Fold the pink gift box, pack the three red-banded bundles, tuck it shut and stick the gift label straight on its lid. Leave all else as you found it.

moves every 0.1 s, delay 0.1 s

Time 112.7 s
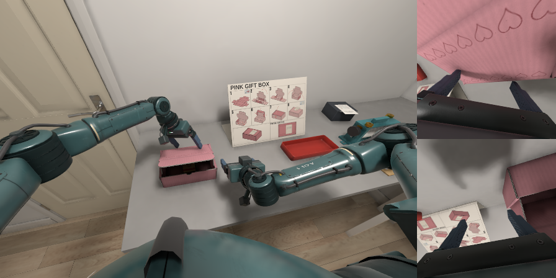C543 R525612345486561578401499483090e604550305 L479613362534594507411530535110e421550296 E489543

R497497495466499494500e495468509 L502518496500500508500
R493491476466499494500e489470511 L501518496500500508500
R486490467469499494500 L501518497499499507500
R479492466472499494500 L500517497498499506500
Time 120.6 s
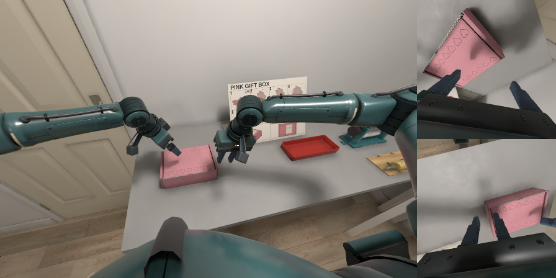C543 R514601334480597510404483479031e598537310 L461599352516587546434475571110e392536280 E489543

Re500500501 L487495491524522508500e473503473
L487495490524522508500
L488495489524522508500
L488495489524522508500
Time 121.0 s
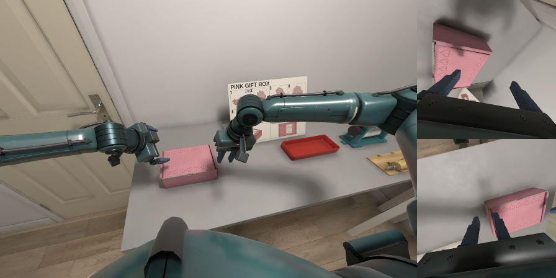C543 R514601334480598510404483479031e598536310 L455596347525569567463443573110e381538267 E489543

L488495489524522508500
R500500500 L488494489524522508500
L488494489524522508500
L489494488524522508500
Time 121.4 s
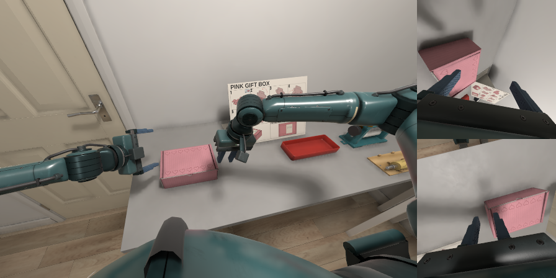C543 R514601334480597510404483479031e598536310 L450594342542548577493417555110e372544252 E489543

L490495488522520507500
L491495488520518507500
L493497491515514505500
L496499495508507503500
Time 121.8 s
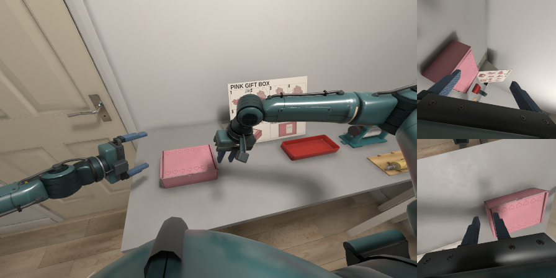C543 R514601334480597510404483479031e598536310 L445592337559530575516405525110e370553238 E489543

hold
hold
hold
hold
